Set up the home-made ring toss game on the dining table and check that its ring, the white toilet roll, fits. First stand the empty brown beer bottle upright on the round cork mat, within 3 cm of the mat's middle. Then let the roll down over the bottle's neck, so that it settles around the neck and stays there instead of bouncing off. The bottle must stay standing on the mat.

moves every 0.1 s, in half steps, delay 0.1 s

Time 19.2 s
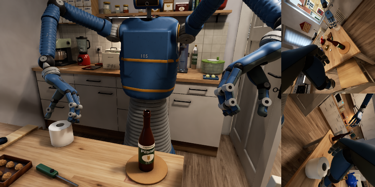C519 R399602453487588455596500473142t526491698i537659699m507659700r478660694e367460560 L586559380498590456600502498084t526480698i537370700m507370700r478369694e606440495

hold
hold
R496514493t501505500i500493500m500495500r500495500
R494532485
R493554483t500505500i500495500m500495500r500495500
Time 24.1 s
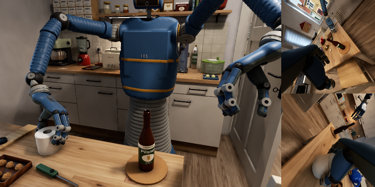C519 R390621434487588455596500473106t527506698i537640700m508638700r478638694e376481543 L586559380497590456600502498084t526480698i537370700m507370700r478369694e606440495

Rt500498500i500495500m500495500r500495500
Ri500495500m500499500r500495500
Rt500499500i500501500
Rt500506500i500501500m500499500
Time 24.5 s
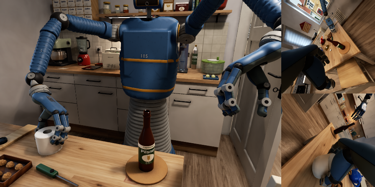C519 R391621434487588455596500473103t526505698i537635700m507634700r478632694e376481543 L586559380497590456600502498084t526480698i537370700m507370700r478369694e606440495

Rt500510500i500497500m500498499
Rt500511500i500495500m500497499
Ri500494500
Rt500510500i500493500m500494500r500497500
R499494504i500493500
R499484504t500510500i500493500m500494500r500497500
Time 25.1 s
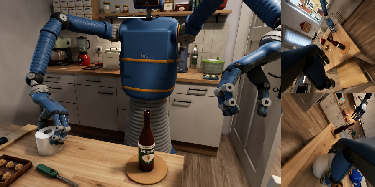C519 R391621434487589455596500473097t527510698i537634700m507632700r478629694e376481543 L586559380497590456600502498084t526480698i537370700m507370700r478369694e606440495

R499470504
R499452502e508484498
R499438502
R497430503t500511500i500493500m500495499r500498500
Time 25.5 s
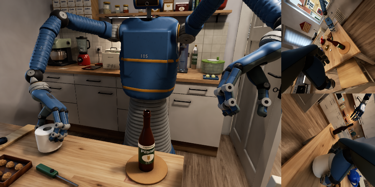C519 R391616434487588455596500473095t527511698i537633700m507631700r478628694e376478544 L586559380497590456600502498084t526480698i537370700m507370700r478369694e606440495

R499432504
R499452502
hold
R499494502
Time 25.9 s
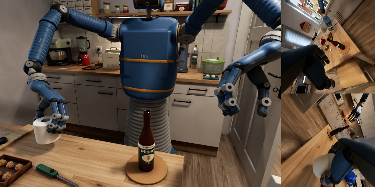C519 R391606434487588455596500473093t527512698i537632700m507630699r478626694e376470546 L586559380497590456600502498084t526480698i537370700m507370700r478369694e606440495

hold
hold
hold
Rt500511500i500493500m500495500r500498500
hold
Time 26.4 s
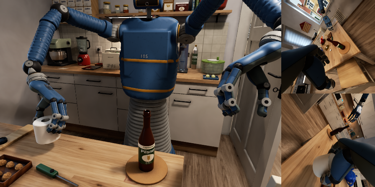C519 R390606434487588455596500473092t527512698i537631700m507629699r478626694e377469546 L586559380498590456600502498084t526480698i537370700m507370700r478369694e606440495

R499496504
hold
hold
R515478500500498500500
R533462493500496500500
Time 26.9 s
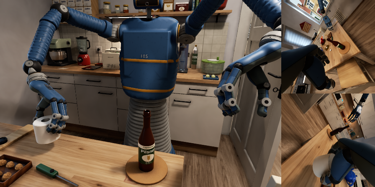C519 R390606434487588455596500473091t527512698i537630700m507629700r478624694e377469546 L586559380497590456600502498084t526480698i537370700m507370700r478369694e606440495

R554442487500494500500
R566432484500494500500e560462469
R576422483500492500500
R581416479500490500500
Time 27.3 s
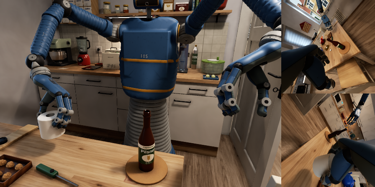C519 R402595431489588454597500477091t527513698i537630700m507629700r478624694e384460544 L586559380498590456600502498084t526480698i537370700m507370700r478369694e606440495

R585412478502488499500
R589410477502488499500e572464474
R589408477500488500500
R591408477500486500500
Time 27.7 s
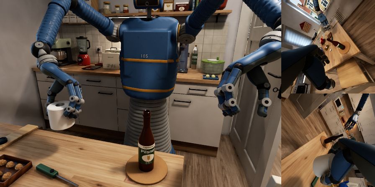C519 R416582427492589454599500483091t527513698i537630700m507629700r478624694e393452542 L586559380498590456600502498084t526480698i537370700m507370700r478369694e606440495

R592412479500486500500
R593414476499486498500
R595418476499486498500e568492475
R595420476499486498500e567500471
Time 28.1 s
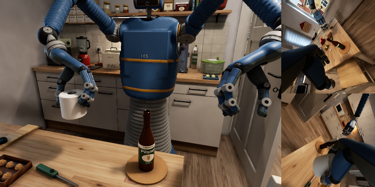C519 R432566422496589454600501491091t527513698i537630700m507629700r478624694e405444540 L586559380498590456600502498084t526480698i537370700m507370700r478369694e606440495

R599424475500484500500e569506471
R601426474500486500500e571510470
R607434472500486500500
R608442472499486498500
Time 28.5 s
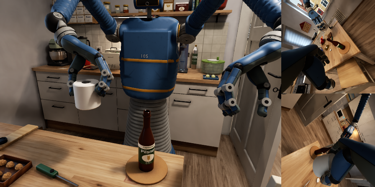C519 R450554417500589455600501501091t527513698i537630700m507629700r478624694e417440538 L586559380498590456600502498084t526480698i537370700m507370700r478369694e606440495

R614450470498486499500
R614458470498488499500e572544459
R619470471498488499500e571554457
R619478471498490499500e570564454
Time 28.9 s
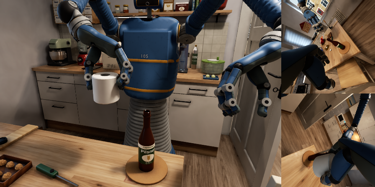C519 R474545410504589455599501510091t527513698i537630700m507629700r478624694e433443532 L586559380498590456600502498084t526480698i537370700m507370700r478369694e606440495

R618488469498490499500e573576455
R616494470498492499500e573584455
R609498474498492499500
R598502479495494497500
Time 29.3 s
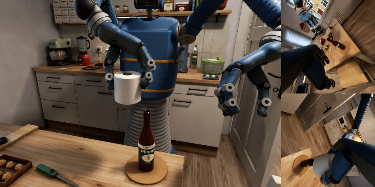C519 R495544404506590457599501516091t527513698i537630700m507629700r478624694e446453526 L586559380498590456600502498084t526480698i537370700m507370700r478369694e606439495

R577512485
R556524491
R530530496
R513530501
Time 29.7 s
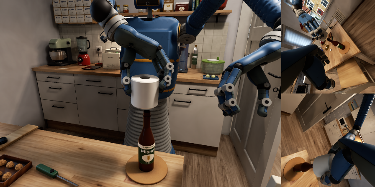C519 R506547401508589456598500518091t527513698i537630700m507629700r478624694e453459524 L586559380498590456600502498084t526480698i537370700m507370700r478369694e606439495

R501518502
hold
hold
hold
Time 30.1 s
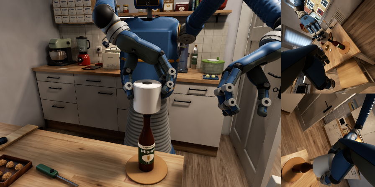C519 R507551400508589455598500518091t527513698i537630700m507629700r478624694e454462523 L586559380498590456600502498084t526480698i537370700m507370700r478369694e606439495

hold
R495500505
R495504505
R495508505
R498508507
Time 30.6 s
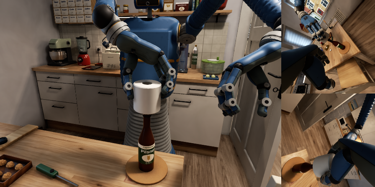C519 R507552400508589455598500518091t527513698i537630700m507629700r478624694e453462523 L586559380497590456600502498084t526480698i537370700m507370700r478369694e606439495

R498508507
R498508507
R498510507
R498510507
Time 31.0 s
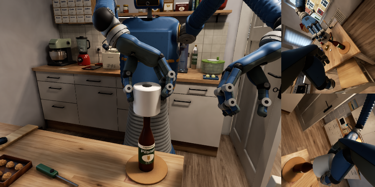C519 R507554400508589455598500517091t527513698i537630700m507629700r478624694e453463522 L586559380497590456600502498084t526480698i537370700m507370700r478369694e606439495

R498510507
R498508507
R498510507
R498510507
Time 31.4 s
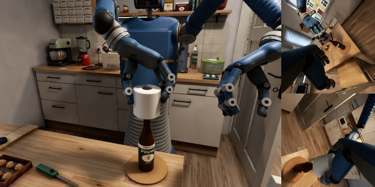C519 R507556400508589455598500518091t527513698i537630700m507629700r478624694e453464522 L586559380498590456600502498084t526480698i537370700m507370700r478369694e606439495

R498510507
R498510507
R498510507
R497510505
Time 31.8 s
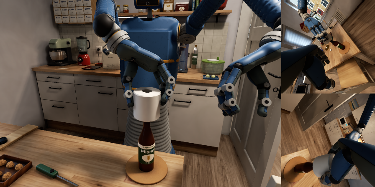C519 R507559400508589455598500518091t527513698i537630700m507629700r478624694e453465522 L586559380497590456600502498084t526480698i537370700m507370700r478369694e606439495

R497508505
R497508505e498550486
R498508507
R496510507
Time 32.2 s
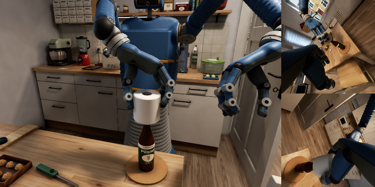C519 R507562400508589455598500518091t527513698i537630700m507629700r478624694e453467521 L586559380497590456600502498084t526480698i537370700m507370700r478369694e606439495

R496508507
R496508507
R498510507
R498510507
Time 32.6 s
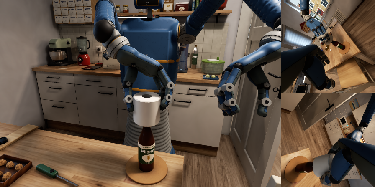C519 R507564400508589455598500518091t527513698i537630700m507629700r478624694e452468521 L586559380497590456600502498084t526480698i537370700m507370700r478369694e606439495

R498510507
R497508505
R497508505
R497510505
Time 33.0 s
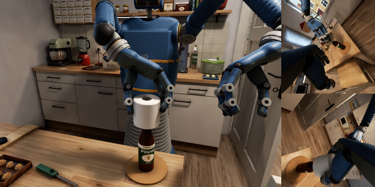C519 R507567400508589455598500518091t527513698i537630700m507629700r478624694e452470520 L586559380498590456600502498084t526480698i537370700m507370700r478369694e606439495

R498510507
R498510507
R498510507
R498508507
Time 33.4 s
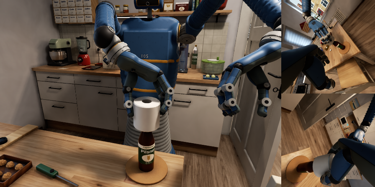C519 R507569400508589455598500518091t527513698i537630700m507629700r478624694e452471520 L586559380498590456600502498084t526480698i537370700m507370700r478369694e606439495

R498510507
R498510507
R498510507
R498508507
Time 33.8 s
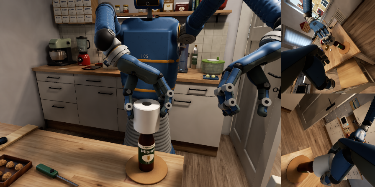C519 R507571400508589455598500518091t527513698i537630700m507629700r478624694e452472520 L586559380498590456600502498084t526480698i537370700m507370700r478369694e606439495

R496508507
R496510507
R496510507
R497510505
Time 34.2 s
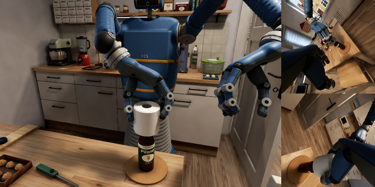C519 R507574400508589455598500518091t527513698i537630700m507629700r478624694e452473519 L586559380497590456600502498084t526480698i537370700m507370700r478369694e606439495

R496494507
hold
hold
hold
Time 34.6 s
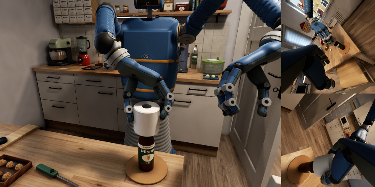C519 R507574400508589455598500518090t526513698i537630700m507629700r478624694e452473520 L586559380497590456600502498084t526480698i537370700m507370700r478369694e606440495

hold
hold
R497496505t501506500i500497500m500498500
Rt500501500i500499500m500499500
Rt500499500i500501500m500501500r500502500
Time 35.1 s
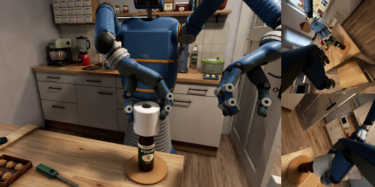C519 R507574400508589455598500518091t526513698i537630700m507629700r478624694e452473520 L586559380498590456600502498084t526480698i537370700m507370700r478369694e606439495

Rt499497500i500503500m500503500r500503500
Rt500497500i500504500m500504500r500504500
Rt500494500i500509500m500510500r500510500
Rt500487500i500515500m500517500r500522500
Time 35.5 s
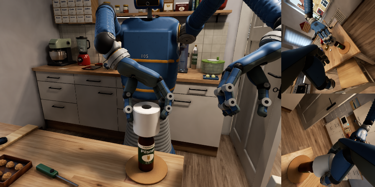C519 R507574400508589455598500518097t526510698i537634700m507632700r478627694e452473519 L586559380497590456600502498084t526480698i537370700m507370700r478369694e606439495

Rt500491500
Rt500497499i500506499
hold
Rt500502500
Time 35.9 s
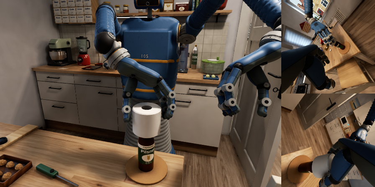C519 R507574400508589455598500518123t526500698i537648700m507648700r478649694e452473519 L586559380497590456600502498084t526480698i537370700m507370700r478369694e606439495

hold
R498490507t500494500i500507500m500507499r500507500
R498476509t501489500i500515500m500515499r500513500
R497456511t501485499m500517500r500518500
R495436512t500489499
R494420516t500494499i500504499
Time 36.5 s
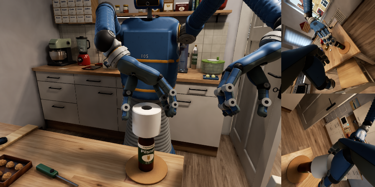C519 R507571401508589454598500518148t527489698i537663700m506663700r478663694e452470520 L586559380497590456600502498084t526480698i537370700m507370700r478369694e606439495

R488402518t500498499
R472398526e489460513
R447404533e471452516
R426422541e457454518
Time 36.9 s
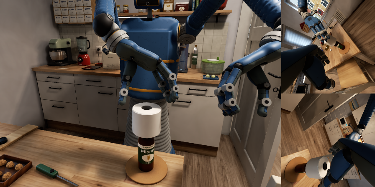C519 R505553404508588454599500517154t527483696i537667698m506667700r478669694e450454526 L586559380497590456600502498084t526480698i537370700m507370700r478369694e606439495

R418442541e454466515
R423460538e459482509
R436472530e468496503
R454482523e481508497
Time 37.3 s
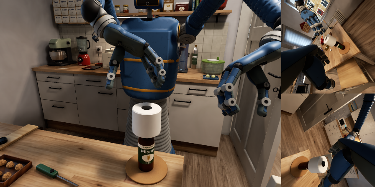C519 R493544410508588453598500517154t527483696i537667698m506667700r478669694e443445531 L586559380497590456600502498084t526480698i537370700m507370700r478369694e606440495

R475490513e493520490
R488496508 L499496504
hold
hold
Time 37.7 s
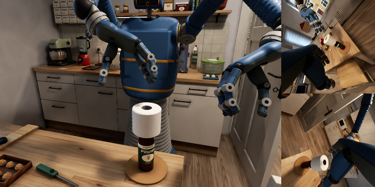C519 R487542412509589454598499518154t527483696i537667698m506667700r478669694e440442532 L586559380497590456600502498084t526480698i537370700m507370700r478369694e606440495

hold
hold
hold
R497496505
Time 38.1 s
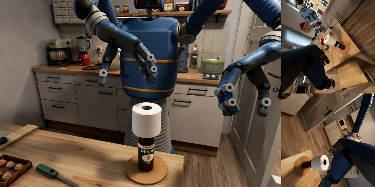C519 R487542412508589455598500518154t527483696i537667698m506667700r478669694e440442532 L586559380497590456600502498084t526480698i537370700m507370700r478369694e606439495

hold
hold
R497498505
hold
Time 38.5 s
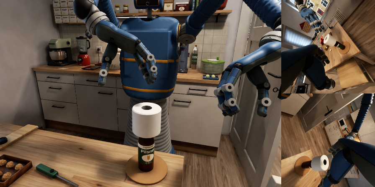C519 R487542412508589455598500518154t527483696i537667698m506667700r478669694e440442532 L586559380498590456600502498084t526480698i537370700m507370700r478369694e606439495

hold
hold
hold
hold
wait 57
done
